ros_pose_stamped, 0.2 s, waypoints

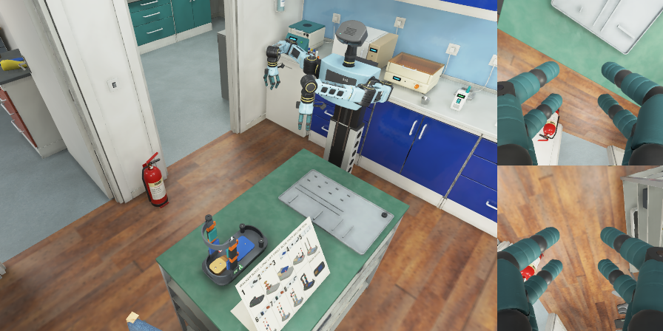R 253 -401 293, 0 0 -100, 26 97 0, 37, tips 19 -27 132, 19 27 131, -19 27 131, -19 -27 131. L 571 84 381, 0 2 -100, 86 51 1, 38, tips 19 27 131, 19 -27 131, -19 -27 131, -19 27 131. Base. Camera 1722 813 1314, -53 -52 -67, -69 72 -1
right_pose: {position: {x: 0.2526, y: -0.4015, z: 0.2931}, orientation: {x: 0.130, y: 0.992, z: 0.001, w: 0.001}}
right_gripper: {position: 0.0370}
right_thumb: {thumb_x: 0.0186, thumb_y: -0.0266, thumb_z: 0.1315}
right_index: {index_x: 0.0186, index_y: 0.0266, index_z: 0.1309}
right_middle: {middle_x: -0.0186, middle_y: 0.0267, middle_z: 0.1312}
right_ring: {ring_x: -0.0186, ring_y: -0.0268, ring_z: 0.1313}
left_pose: {position: {x: 0.5706, y: 0.0842, z: 0.3807}, orientation: {x: -0.495, y: -0.869, z: -0.006, w: 0.006}}
left_gripper: {position: 0.0380}
left_thumb: {thumb_x: 0.0185, thumb_y: 0.0273, thumb_z: 0.1311}
left_index: {index_x: 0.0186, index_y: -0.0270, index_z: 0.1311}
left_middle: {middle_x: -0.0186, middle_y: -0.0266, middle_z: 0.1313}
left_ring: {ring_x: -0.0186, ring_y: 0.0269, ring_z: 0.1315}
base: {forward: 0.0000, left: 0.0000, turn_left: 0.000}

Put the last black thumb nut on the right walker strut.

right_pose: {position: {x: 0.2527, y: -0.4015, z: 0.2931}, orientation: {x: 0.130, y: 0.992, z: 0.001, w: 0.001}}
right_gripper: {position: 0.0372}
right_index: {index_x: 0.0186, index_y: 0.0267, index_z: 0.1308}
right_middle: {middle_x: -0.0186, middle_y: 0.0268, middle_z: 0.1312}
right_ring: {ring_x: -0.0186, ring_y: -0.0268, ring_z: 0.1312}
left_pose: {position: {x: 0.5708, y: 0.0859, z: 0.3862}, orientation: {x: -0.498, y: -0.867, z: -0.007, w: 0.007}}
left_gripper: {position: 0.0384}
left_thumb: {thumb_x: 0.0185, thumb_y: 0.0273, thumb_z: 0.1310}
left_index: {index_x: 0.0186, index_y: -0.0267, index_z: 0.1310}
left_middle: {middle_x: -0.0186, middle_y: -0.0270, middle_z: 0.1313}
left_ring: {ring_x: -0.0186, ring_y: 0.0264, ring_z: 0.1309}
base: {forward: 0.0000, left: 0.0001, turn_left: 0.000}
